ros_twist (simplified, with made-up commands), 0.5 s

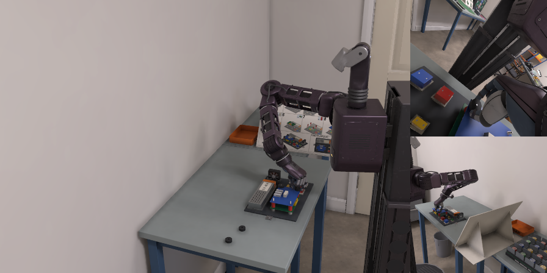R 236 -65 61, 0 0 -100, -95 32 0, 9, tips 11 25 104, 14 55 105, 6 38 53, -9 35 47, -18 35 43. Base. Camera 288 1503 992, 17 -90 -41, -98 -17 -5

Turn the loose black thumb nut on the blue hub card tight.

twist: {linear: {x: 0.000, y: -0.001, z: 0.000}, angular: {x: 0.01, y: 0.00, z: -0.15}}
gripper: {position: 0.000}
thumb: {thumb_x: 0.000, thumb_y: 0.000, thumb_z: 0.000}
index: {index_x: 0.000, index_y: 0.000, index_z: 0.000}
middle: {middle_x: 0.000, middle_y: 0.000, middle_z: 0.000}
ring: {ring_x: 0.000, ring_y: 0.000, ring_z: 0.000}
little: {little_x: 0.000, little_y: 0.000, little_z: 0.000}
cmd_vel: {linear: {x: 0.000, y: 0.000}, angular: {z: 0.000}}
